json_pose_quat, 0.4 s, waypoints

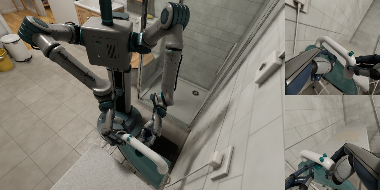R 589 204 970, 23 75 -62, 96 -29 0, 30, tips 16 21 121, 21 65 123, 4 66 123, -12 64 119, -27 61 108. L 564 257 935, 44 -76 -48, -87 -50 -2, 0, tips 33 -78 95, 29 -110 115, 5 -29 74, -8 -26 68, -19 -29 64. Camera 810 265 1500, -66 -3 -75, -12 99 7
{"right": {"position": [0.589, 0.204, 0.970], "rotation": [0.259, -0.723, -0.535, -0.351], "gripper": 0.030, "thumb": [0.016, 0.021, 0.121], "index": [0.021, 0.065, 0.123], "middle": [0.004, 0.066, 0.123], "ring": [-0.012, 0.064, 0.119], "little": [-0.027, 0.061, 0.108]}, "left": {"position": [0.564, 0.257, 0.935], "rotation": [0.250, 0.741, -0.435, 0.446], "gripper": 0.000, "thumb": [0.033, -0.078, 0.095], "index": [0.029, -0.110, 0.115], "middle": [0.005, -0.029, 0.074], "ring": [-0.008, -0.026, 0.068], "little": [-0.019, -0.029, 0.064]}}

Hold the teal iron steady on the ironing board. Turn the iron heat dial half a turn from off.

{"right": {"position": [0.588, 0.206, 0.970], "rotation": [0.260, -0.722, -0.537, -0.350], "gripper": 0.015, "thumb": [0.017, 0.039, 0.117], "index": [0.021, 0.050, 0.120], "middle": [0.005, 0.059, 0.121], "ring": [-0.012, 0.063, 0.119], "little": [-0.028, 0.061, 0.108]}, "left": {"position": [0.575, 0.254, 0.931], "rotation": [0.256, 0.746, -0.429, 0.441], "thumb": [0.033, -0.078, 0.094], "index": [0.023, -0.110, 0.116], "middle": [0.005, -0.029, 0.075], "ring": [-0.008, -0.026, 0.069], "little": [-0.018, -0.029, 0.065]}}
